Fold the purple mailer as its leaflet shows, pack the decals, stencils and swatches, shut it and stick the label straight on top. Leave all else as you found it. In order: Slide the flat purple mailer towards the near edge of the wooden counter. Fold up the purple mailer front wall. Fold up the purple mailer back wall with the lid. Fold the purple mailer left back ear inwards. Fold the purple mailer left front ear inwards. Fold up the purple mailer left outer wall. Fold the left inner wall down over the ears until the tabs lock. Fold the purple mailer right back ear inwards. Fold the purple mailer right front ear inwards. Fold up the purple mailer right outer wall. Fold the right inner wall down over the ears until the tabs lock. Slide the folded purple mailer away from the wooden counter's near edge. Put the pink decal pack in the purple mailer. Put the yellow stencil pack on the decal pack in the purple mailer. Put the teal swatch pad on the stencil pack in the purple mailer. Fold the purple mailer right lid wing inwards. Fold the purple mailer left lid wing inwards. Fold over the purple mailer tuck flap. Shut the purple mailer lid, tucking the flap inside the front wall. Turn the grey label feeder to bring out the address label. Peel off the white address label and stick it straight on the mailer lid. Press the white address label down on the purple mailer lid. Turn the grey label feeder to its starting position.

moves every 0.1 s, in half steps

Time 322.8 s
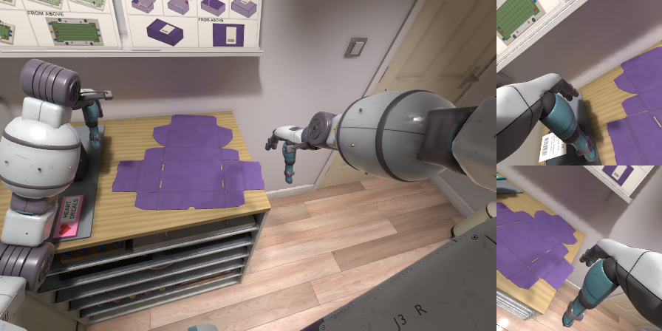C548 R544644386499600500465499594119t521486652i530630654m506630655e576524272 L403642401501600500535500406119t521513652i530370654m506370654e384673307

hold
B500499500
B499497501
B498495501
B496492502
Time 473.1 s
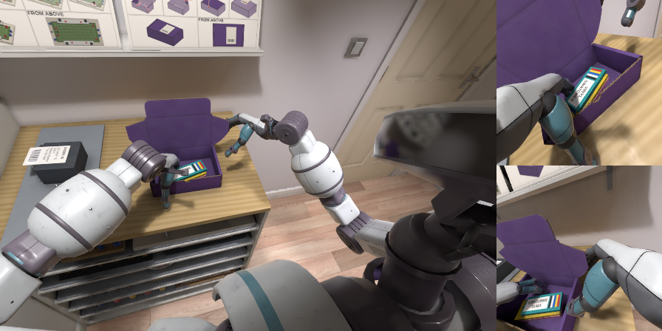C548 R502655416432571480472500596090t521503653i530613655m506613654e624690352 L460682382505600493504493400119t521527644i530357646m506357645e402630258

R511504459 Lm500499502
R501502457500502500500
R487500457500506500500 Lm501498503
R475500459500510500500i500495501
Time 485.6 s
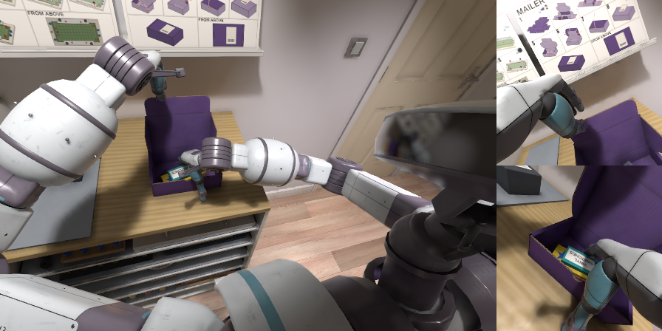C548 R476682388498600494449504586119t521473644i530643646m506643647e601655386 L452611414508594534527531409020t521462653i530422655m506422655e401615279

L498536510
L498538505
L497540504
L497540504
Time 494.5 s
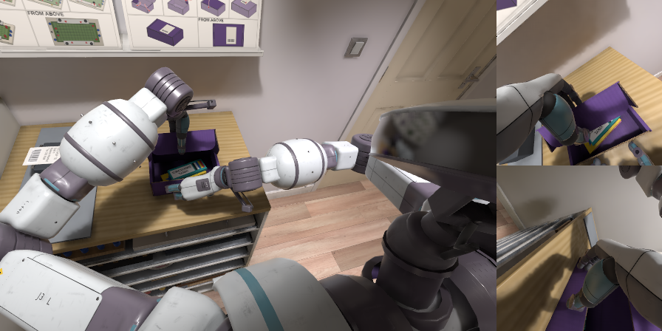C548 R478674375476576560407500463078t522512655i530607656m507614655e619637397 L466646400503599487528486405060t522482653i530402655m505402655e407625290

Rt499486498i500511499m499505500 L508538471531500509500m501501499
Rm499506500 L508536476529502508500t500497500
Rt500490498 L505526484518502504500m500501500
R499502503t500497499m499503499
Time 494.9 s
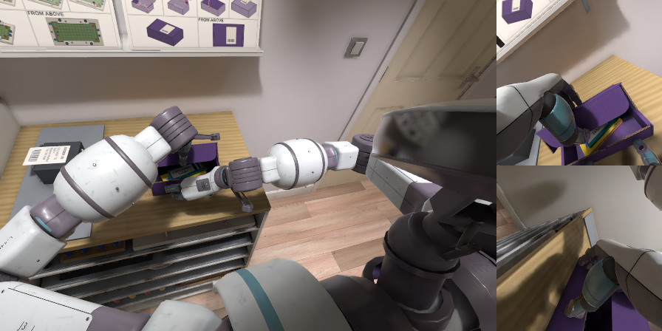C548 R478674375476576560407500463098t521499654i530618655m506618655e619637397 L468652395497600509528509404060t522482653i530402655m506402654e404628277

Li501501499
Lt500497500i500503499m500501500
Lt500493500i500504500
L500504500500500500500
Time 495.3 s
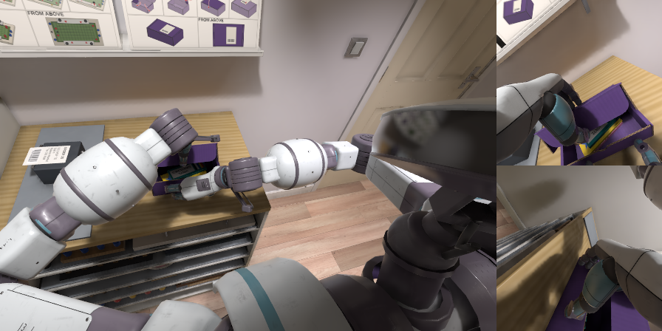C548 R478674376477577560407500464101t521498653i530618655m506620654e619637397 L468653395497599510528511405059t522481653i530403654m506402654e404628276

Rm499500501 L501510497505500502500t500495500
Rm500499501 L502518490513500503500
R504500487 L504524485515500504500t500498500
R510500466 L505526484516500505500t500499500i500502500
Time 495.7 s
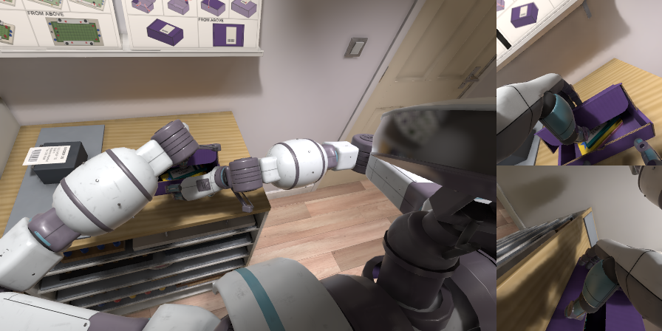C548 R478674375476576560407500464101t521498653i530618655m506619655e619637397 L468655393495598518528519406057t522479653i530403655m506402654e403629271

R514500457497502499500m500499500 L504526487513500504500t501500500i500501500
R517496462495506498500 L504524487508500503500m500500501
R522488473491514496500 L504524487500500500500t501500500i500501500
R528484484486520494500 L504522489492500497500t500499500i500501500m500501500
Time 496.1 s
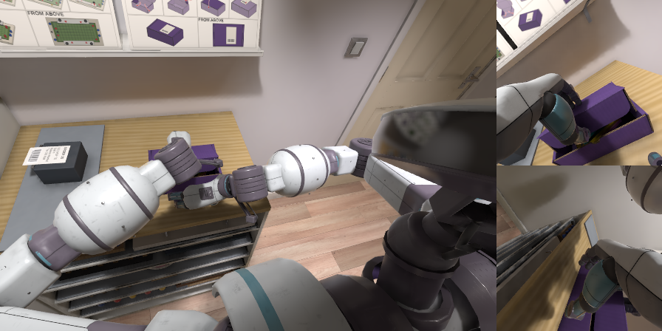C548 R483673367481579558405500469100t521498653i530618655m506619655e618640395 L469659391492596525528526408060t522482653i530403655m506401655e403631266

R529480490481522494500 L503520492481500494500t499497500i500502500
R531478496480526492500 L502520495470500490500t499494500i500503500m500503500
R534476496480528492500e494492505 L500518500465500488500t500493499i500504499e503490541
R532476497480526492500 L500518500463500489500t500491499i500505499m500505499e504490547
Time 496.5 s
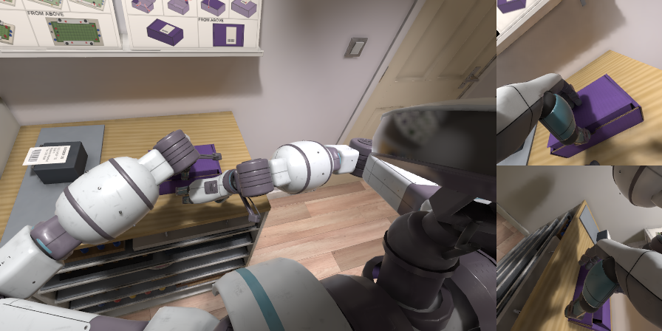C548 R489669365493586550401501484100t521498653i530618655m506619655e618640396 L469662389497599511528512405063t521483654i530402655m506398655e404630271

R533476499480526492500 L500520500466500490500i500505499m500506499
R532476497479528493500 L500520504470500490500t500502500i500497500m500503500
R534476496479528493500 L501516502479500493500i500496501
R530480498480524492500 L501520497i500495501m500500501
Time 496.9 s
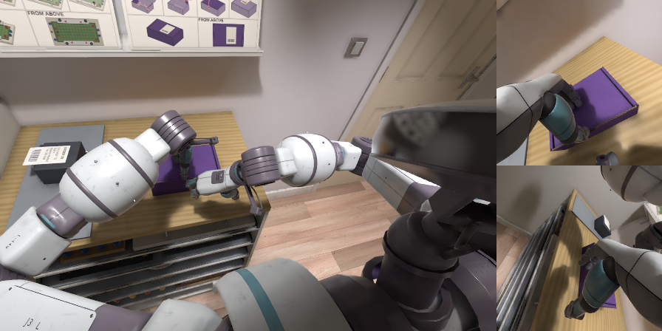C548 R497664363506593535400505504100t521498653i530618655m506619655e618639396 L469664389503599490528490405053t521478653i529407653m506403653e405630279

R516490501 Li501494501
R487508502505492502500 L499502503500500500500i501494501m500501501
Li501494502
Li500495501m500501501
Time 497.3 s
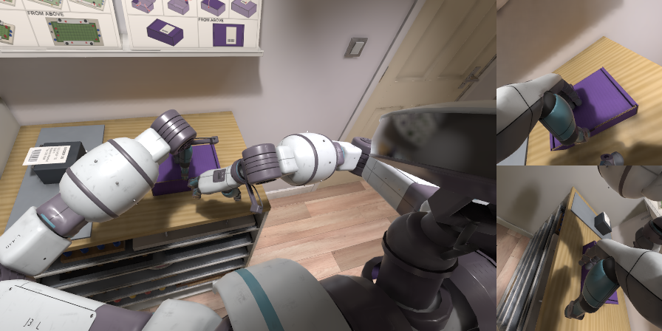C548 R499663363508594532400507507100t521498653i530618655m506619655e618640396 L470663389503599490528489405058t521481653i530404654m506403655e405630279

Li500495501
hold
R505498502497504499500 L499508498497500499500m500500499
R518490500492512497500 L502518495493500499500
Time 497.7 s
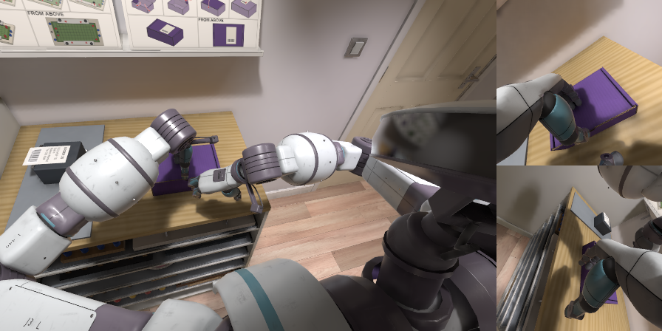C548 R499663363509594531401507508100t521498653i530618655m506619655e618639396 L470663388504599489528489405058t521481653i530403655m506403655e405630279

R526482498486520494500 L504522491
R530480498483524493500
R527484500486520494500 L502524495
R514492502491510496500 L501524497
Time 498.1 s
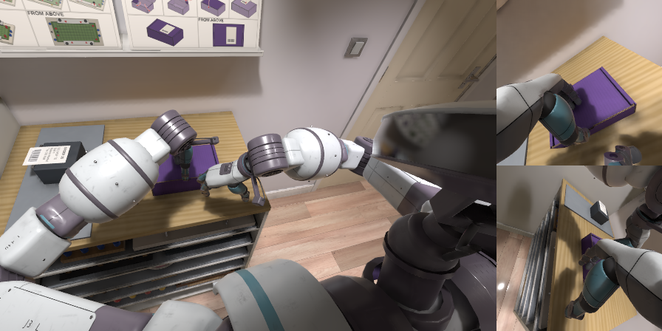C548 R505659361516597520403511521100t521498653i530618655m506619655e619639396 L470663388504599490529489405060t521481653i529400655m506403654e405630278

L501524497491502500500i501501500
hold
Li501502501
Li501503501
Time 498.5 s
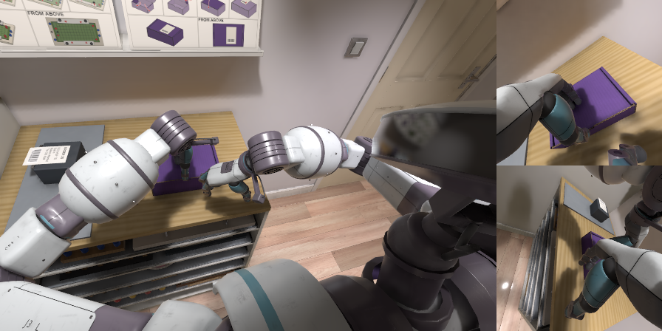C548 R507659361518597518404513523100t521498653i530618655m506619655e619639396 L470663388504599490528489405060t521481653i530400655m506403654e405630278

hold
R498498501 Li501503501
Li501504501
hold
Li500505500
hold
L501520497t500502500i500503500m500497500
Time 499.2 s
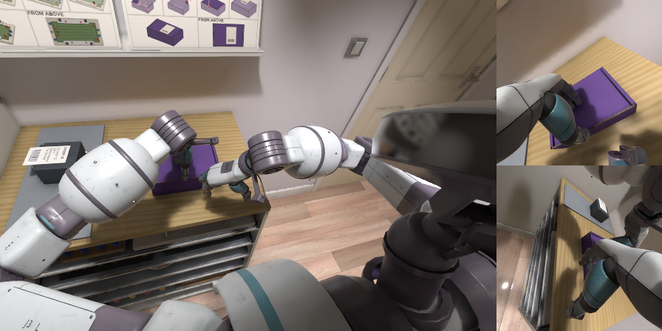C548 R507658361518597518404513523100t521498653i530618655m506619655e619639396 L470663388504599490528489405059t521481653i530401655m506403654e405630278

L493494495t500506500i501499500m500494500
L485464492t500509500i501495500m500491500
L479434493t500511500i500490500m500490500
L479426495497500499500t500511500i500488500m500490500
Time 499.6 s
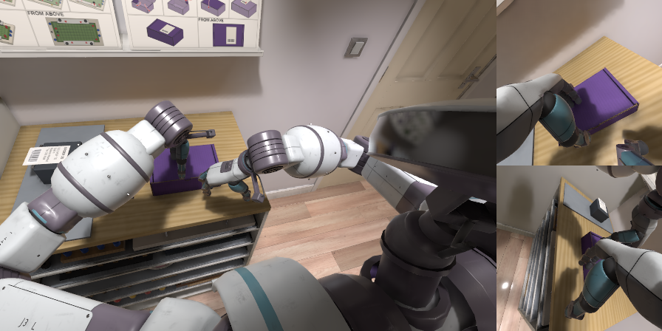C548 R506658362518597518404513523100t521498653i530618655m506619655e619639396 L468658387504599487528486405072t521488653i531397655m506395654e404626278

L487452496t500511500i499488499m500489500e492472502
L495482498t500509500i499491499m500491500
Li500495500
hold
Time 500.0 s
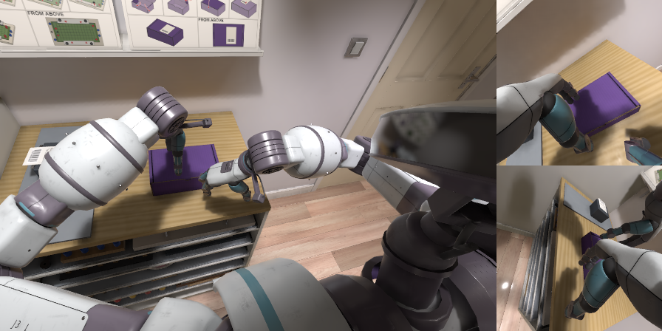C548 R506658361518597518404513523100t521498653i530618655m506619655e619639396 L465650386504599486528485405100t521502653i530382654m506382654e403623279

hold
R500500500
hold
L503500496
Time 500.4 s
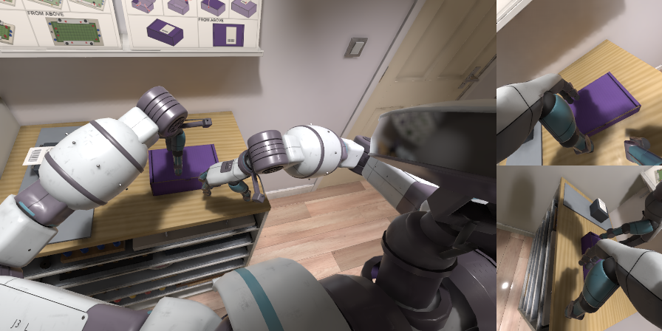C548 R506658361518597518404513523100t521498653i530618655m506619655e619639396 L465650386504599486528485405101t521503653i530382655m506382654e403623279

L502498495
hold
L502500499
hold
